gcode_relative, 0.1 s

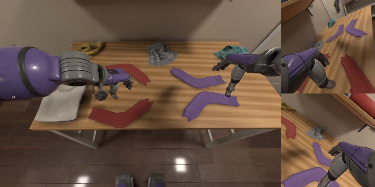R 421 -294 983, 0 0 -100, 100 -1 0, 96, tips 15 -12 123, 21 106 124, 4 106 125, -13 107 122. L 421 75 906, 0 0 -100, -74 68 1, 55, tips 15 -13 124, 21 -82 125, 4 -83 125, -12 -83 122. Base. Head 0 57. Camera 153 0 1307, 54 0 -84, 0 -100 0

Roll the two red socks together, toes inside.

T2 G91 G1 X-4.9 Y-16.8 Z-8.8 A0.2 B0.1 C-2.6 S56.7
